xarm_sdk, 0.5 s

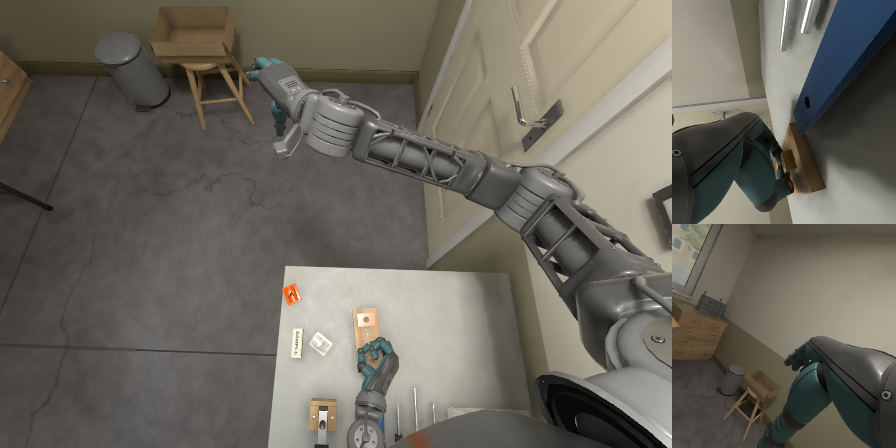R 661 -129 363, 53 17 -83, 84 -1 54, 96, tips 15 -12 123, 21 106 124, 4 106 125, -13 107 122. L 174 -102 19, 84 -6 -54, 6 100 -1, 0, tips 17 -38 106, 19 -51 108, 6 -44 69, -10 -41 61. Base. Camera 208 -28 844, 31 -18 -93, -50 -87 0
right.set_servo_cartesian([660.9, -129.4, 362.6, 147.2, -8.4, 94.8])
right.set_gripper_position(850)
right.move_thumb(15.0, -12.0, 123.1)
right.move_index(21.1, 105.6, 124.2)
right.move_middle(4.0, 106.3, 125.3)
right.move_ring(-12.5, 106.7, 121.6)
left.set_servo_cartesian([173.8, -101.9, 18.8, -179.1, 57.2, 177.2])
left.set_gripper_position(0)
left.move_thumb(17.5, -38.0, 106.2)
left.move_index(19.2, -51.0, 108.0)
left.move_middle(6.4, -43.6, 68.5)
left.move_ring(-9.9, -41.4, 60.9)
base.move(0.0, 0.0, 0.0)

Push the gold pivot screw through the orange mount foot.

left.set_servo_cartesian([173.7, -101.9, 26.2, -179.1, 57.2, 177.2])
left.move_thumb(18.5, -41.0, 105.2)
left.move_index(20.2, -48.0, 106.0)
left.move_middle(6.4, -43.6, 67.0)
left.move_ring(-9.9, -41.5, 59.9)
